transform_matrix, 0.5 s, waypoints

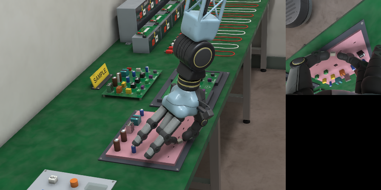R 455 340 9, 18 6 -98, 43 89 13, 20, tips 0 -23 158, 30 123 159, 0 21 160, -30 124 158. Camera -110 1329 736, 50 -74 -45, -85 -52 -9
matrix: -0.884 0.432 0.177 0.455 0.448 0.892 0.057 0.340 -0.133 0.129 -0.983 0.009; gripper: 0.020; thumb: 0.000 -0.023 0.158; index: 0.030 0.123 0.159; middle: 0.000 0.021 0.160; ring: -0.030 0.124 0.158

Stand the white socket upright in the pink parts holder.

matrix: -0.884 0.432 0.177 0.455 0.448 0.892 0.057 0.340 -0.133 0.129 -0.983 0.014; gripper: 0.022; thumb: 0.000 -0.024 0.158; index: 0.030 0.125 0.157
